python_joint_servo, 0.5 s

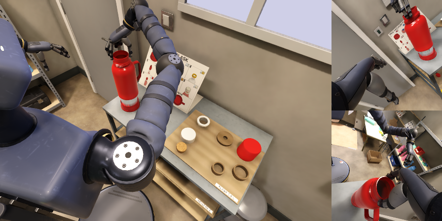R joints 94 6 -72 47 116 -93 -68, 583 28 355, 0 0 -100, -41 91 0, 69, tips 15 7 125, 23 92 128, 6 89 125, -10 42 56, -22 41 51. L joints 23 59 3 106 83 -73 -18, 529 362 291, 21 -15 -97, -79 55 -26, 96, tips 15 12 123, 21 -106 124, 4 -106 125, -13 -107 122, -28 -104 102. Torso joints 788. Camera -62 -322 817, 62 12 -78, 23 -97 3
right.servo_j([1.643, 0.107, -1.263, 0.828, 2.023, -1.627, -1.180])
right.gripper.move(0.069)
right.move_thumb(0.015, 0.007, 0.125)
right.move_index(0.023, 0.092, 0.128)
right.move_middle(0.006, 0.089, 0.125)
right.move_ring(-0.010, 0.042, 0.056)
right.move_little(-0.022, 0.041, 0.051)
left.servo_j([0.393, 1.035, 0.056, 1.856, 1.449, -1.279, -0.307])
left.gripper.move(0.096)
left.move_thumb(0.015, 0.012, 0.123)
left.move_index(0.021, -0.106, 0.124)
left.move_middle(0.004, -0.106, 0.125)
left.move_ring(-0.013, -0.107, 0.122)
left.move_little(-0.028, -0.104, 0.102)
torso.move(0.788)

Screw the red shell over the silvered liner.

right.servo_j([1.584, 0.028, -1.269, 0.688, 1.999, -1.727, -1.437])
right.gripper.move(0.054)
right.move_thumb(0.016, 0.040, 0.120)
right.move_index(0.022, 0.082, 0.129)
right.move_middle(0.006, 0.066, 0.121)
right.move_ring(-0.011, 0.042, 0.057)
right.move_little(-0.021, 0.041, 0.051)
left.servo_j([0.391, 1.036, 0.058, 1.857, 1.450, -1.279, -0.306])
